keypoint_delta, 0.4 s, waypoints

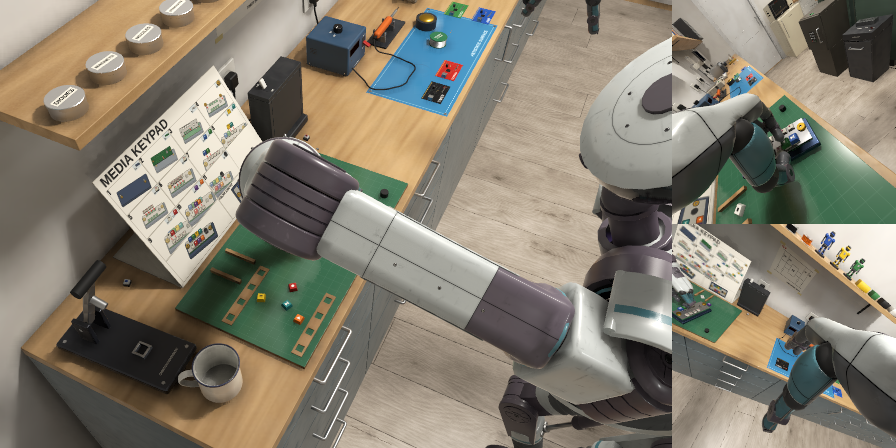R 486 692 1161, 0 100 0, -86 0 51, 119, tips 21 -14 152, 30 130 154, 6 130 155. L 16 1037 889, 3 100 5, -62 6 -78, 10, tips 24 -36 134, 26 -80 136, 9 -54 93. Camera 1097, 1 77 64, 100 -1 0

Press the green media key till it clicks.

R500500500500500501499501499t500500500i500500500 L498519497497501496503501503t500500500i500500500m500500500
